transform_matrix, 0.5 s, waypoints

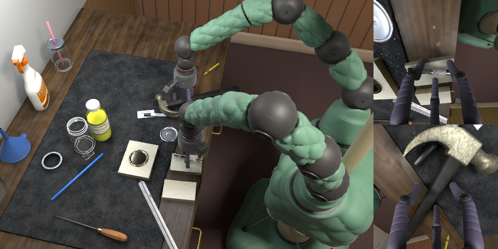R 593 -8 19, -5 12 -99, 94 33 -1, 66. L 443 211 29, 0 0 -100, -74 -67 0, 52. Camera 141 779 1114, 29 -51 -81, -87 -50 0
right matrix: -0.326 0.944 -0.049 0.593 0.937 0.330 0.116 -0.008 0.126 -0.008 -0.992 0.019; gripper: 0.066
left matrix: 0.667 -0.745 -0.003 0.443 -0.745 -0.667 0.001 0.211 -0.003 0.002 -1.000 0.029; gripper: 0.052

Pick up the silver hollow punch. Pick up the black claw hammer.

right matrix: -0.325 0.944 -0.054 0.591 0.937 0.329 0.120 -0.005 0.131 -0.012 -0.991 0.019; gripper: 0.009
left matrix: 0.668 -0.744 -0.002 0.443 -0.744 -0.668 0.000 0.213 -0.001 0.001 -1.000 0.028; gripper: 0.010
